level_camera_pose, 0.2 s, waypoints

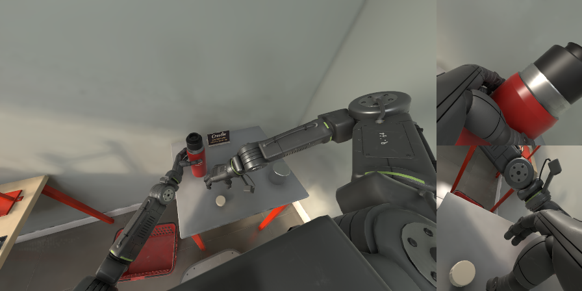R 2 512 245, 0 100 0, -100 0 9, 56, tips 13 5 104, 20 73 105, 5 73 105, -8 34 55, -18 33 49. L -98 497 387, 87 0 50, 50 0 -87, 69, tips 13 1 105, 18 -81 106, 4 -81 105, -10 -81 102, -23 -79 90. Base. Camera 643, 0 75 66, 100 0 0
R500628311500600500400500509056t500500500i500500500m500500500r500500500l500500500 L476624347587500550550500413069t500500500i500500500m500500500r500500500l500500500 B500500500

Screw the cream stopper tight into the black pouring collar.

R503649308500600500402500482057t500499500 L475624347586501550550500414055t497469498i499517501m499508500r499505501l500501501
